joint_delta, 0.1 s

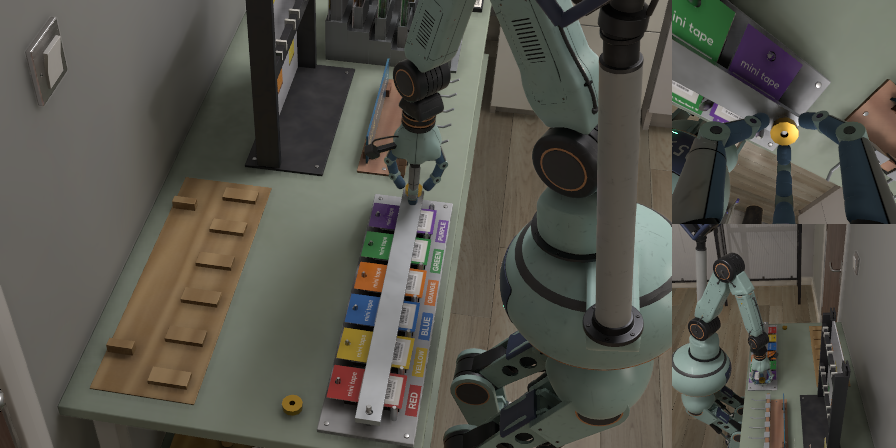R joints 27 14 143 16 16 43, 240 -135 856, 0 0 -100, 7 -100 0, 39, tips 0 -28 147, 24 14 147, -24 14 146. Torso joints 255. Base. Camera 104 1310 2121, 14 -72 -68, -98 -19 0

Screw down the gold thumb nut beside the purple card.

R500500500500500503493t500506500i496498500m504498500 B500500500
